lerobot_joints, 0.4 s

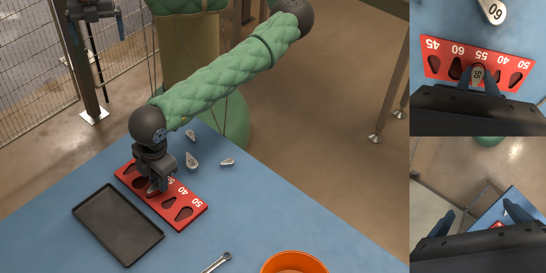R joints 112 63 -93 128 -72 97 -115, 577 -281 230, 0 0 -100, 0 100 0, 110. L joints 91 3 -92 59 91 -88 3, 936 -163 38, 0 0 -100, 79 61 0, 29. Torso joints 565. Camera 1670 -105 1013, -66 6 -74, 12 99 -3
{"right_j1.pos": 112.5, "right_j2.pos": 63.3, "right_j3.pos": -92.8, "right_j4.pos": 127.6, "right_j5.pos": -71.9, "right_j6.pos": 97.5, "right_j7.pos": -114.9, "right_grip.pos": 100, "left_j1.pos": 90.6, "left_j2.pos": 2.9, "left_j3.pos": -92.2, "left_j4.pos": 58.6, "left_j5.pos": 91.1, "left_j6.pos": -87.9, "left_j7.pos": 3.4, "left_grip.pos": 26, "t1.pos": 565.1}

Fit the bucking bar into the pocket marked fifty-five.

{"right_j1.pos": 112.5, "right_j2.pos": 63.3, "right_j3.pos": -92.8, "right_j4.pos": 127.5, "right_j5.pos": -71.9, "right_j6.pos": 97.5, "right_j7.pos": -114.9, "right_grip.pos": 100, "left_j1.pos": 90.0, "left_j2.pos": 2.8, "left_j3.pos": -92.3, "left_j4.pos": 58.5, "left_j5.pos": 90.7, "left_j6.pos": -87.5, "left_j7.pos": 3.4, "left_grip.pos": 18, "t1.pos": 565.2}
